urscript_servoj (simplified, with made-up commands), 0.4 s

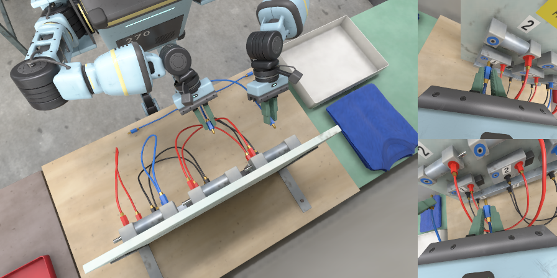R joints 138 18 -98 103 -108 74 -83, 552 2 1153, 67 13 -73, -3 -98 -20, 15. L joints 142 39 -108 101 -102 61 -104, 624 169 1162, 67 -12 -73, 6 -98 21, 15. Torso joints 446. Base. Camera 783 -144 1853, -26 17 -95, 47 88 3
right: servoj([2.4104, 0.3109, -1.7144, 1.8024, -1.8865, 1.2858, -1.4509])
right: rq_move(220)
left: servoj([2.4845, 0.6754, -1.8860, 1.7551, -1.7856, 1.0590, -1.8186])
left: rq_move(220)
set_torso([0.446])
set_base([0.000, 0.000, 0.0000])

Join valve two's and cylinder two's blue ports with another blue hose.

right: servoj([2.2947, 0.3269, -1.7746, 1.7109, -1.9906, 1.1621, -1.5221])
right: rq_move(254)
left: servoj([2.4761, 0.6750, -1.8779, 1.7391, -1.7742, 1.0397, -1.8541])
left: rq_move(255)
set_base([0.000, 0.000, 0.0001])
